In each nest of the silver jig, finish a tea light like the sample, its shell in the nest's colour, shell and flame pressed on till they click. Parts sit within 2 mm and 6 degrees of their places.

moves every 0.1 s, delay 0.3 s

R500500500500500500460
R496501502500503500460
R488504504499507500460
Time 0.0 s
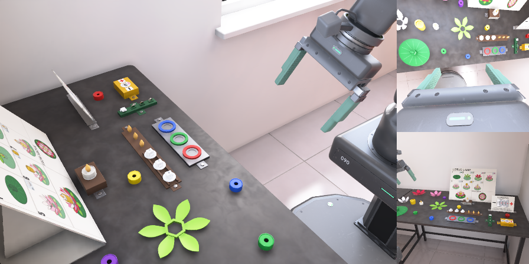C541 R549592378460592502446475581110e641502425

R477509508498514500500
R466515512497520499500
R457522515496526499460
R449529517495531500460
R446535519495532501473
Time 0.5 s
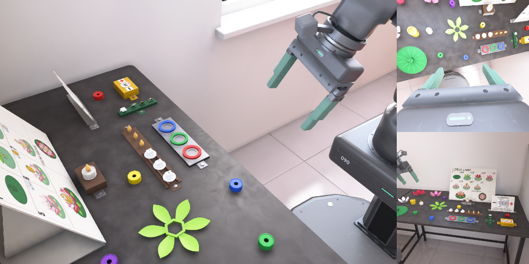C541 R542595381461592506459477589085e637501421

R446540519495531501500
R449543518494530502500
R452546516494530503500
R456548515495528503500
R460549514495525503500
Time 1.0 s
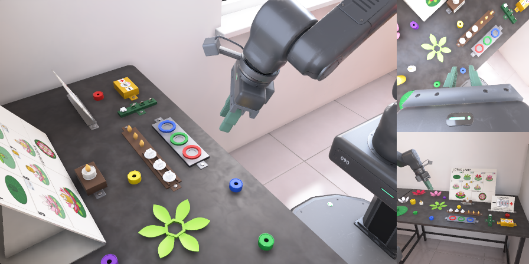C541 R514614391468593517514487598028e608505403

R468545511495521503500
R476539508496518503500
R484530505498513502500
R491522503499509502500
R496512502499505501500
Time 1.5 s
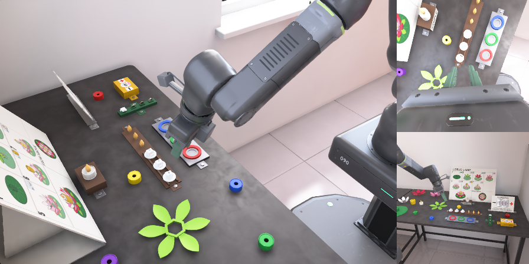C541 R492639398474594522558497582028e576520395

hold
hold
R501499499
hold
hold
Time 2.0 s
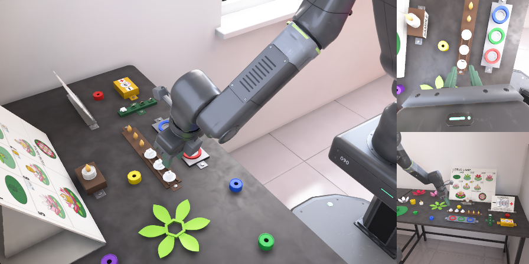C541 R488648400475594523567500574028e567527393

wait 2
R500503498500503500500
R498508497500505501500
R496515500500507501500
R496520504500508500500
R497520505500507500500
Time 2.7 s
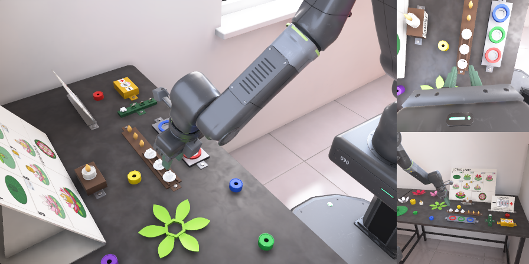C541 R488649399476594523569500572028e566527393

R498516504500504500500
R499511503
R499507502
R500504501
hold
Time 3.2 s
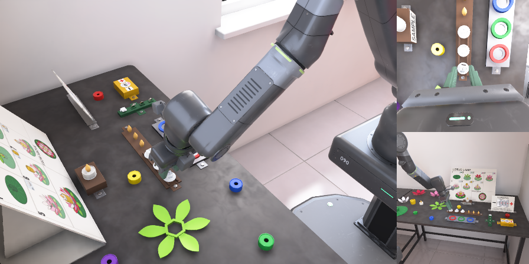C541 R486659401478594526576500565028e559534391

hold
R501499500500500500480
hold
hold
hold
hold
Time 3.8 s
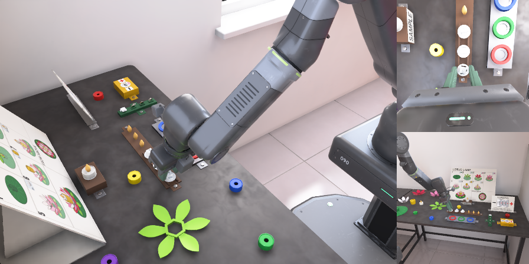C541 R485660401478594526576500565028e558536391

hold
R501499500500500501494
hold
hold
hold
hold
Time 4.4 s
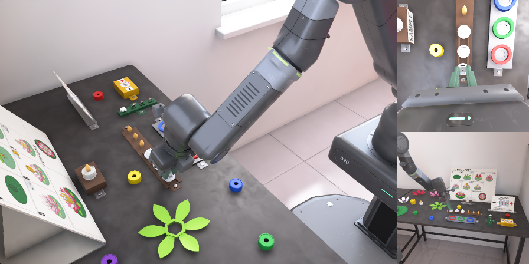C541 R485660401478594526576500565014e558536391

hold
R501498500
hold
R501499501
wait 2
R503492503
R507485509500501500500
R516486524499503500500
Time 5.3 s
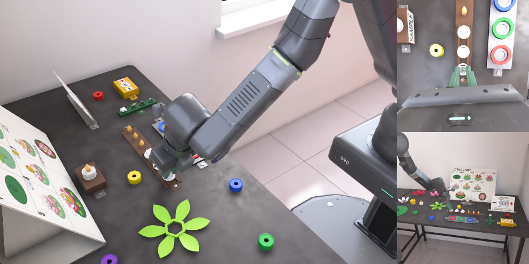C541 R486660401478594526576500565014e558535391

R523491538500506500500
R524497541500507500500
R522501536500506499500
R517503527500504500500
R512503519501503500500
